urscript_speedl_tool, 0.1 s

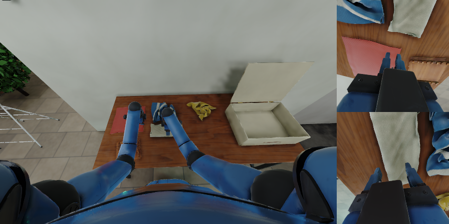R -4 800 420, 0 100 1, -4 -1 100, 68. L -205 755 461, 0 99 14, 4 14 -99, 18. Base. Camera 874, 0 80 60, 100 0 0

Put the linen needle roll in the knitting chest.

speedl(in_tool([0.003, -0.011, 0.004, 0.00, 0.00, 0.00]), a=5) # right
rq_move(70) # right
speedl(in_tool([-0.010, 0.007, 0.000, 0.00, 0.00, 0.00]), a=5) # left
rq_move(199) # left
set_base([0.000, 0.000, 0.00])
